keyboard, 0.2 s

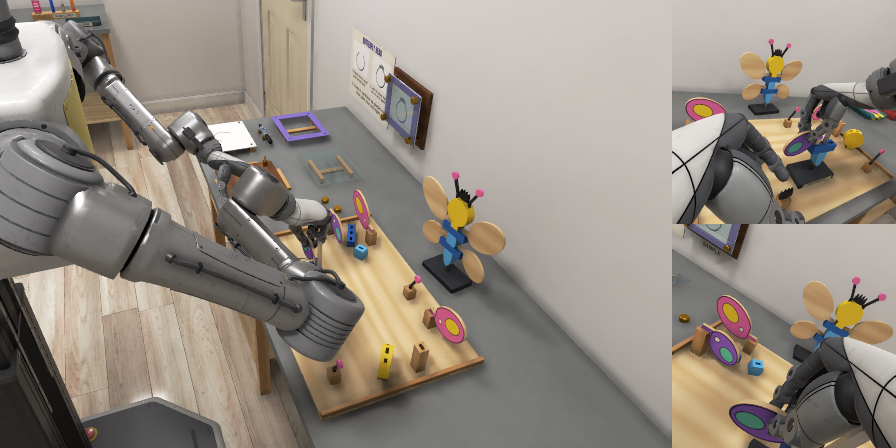R -27 750 921, 3 99 13, 91 -9 41, 1, tips 17 42 135, 26 59 136, 6 59 135, -12 47 60. L -191 720 1001, 14 64 -75, -98 0 -18, 20, tips 14 -25 134, 17 -76 135, 7 -47 80, -11 -43 71. Base. Camera 901, 3 60 80, 100 -4 0

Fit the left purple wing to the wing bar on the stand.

R> f5 k1 q1 l1 x1 L> x1
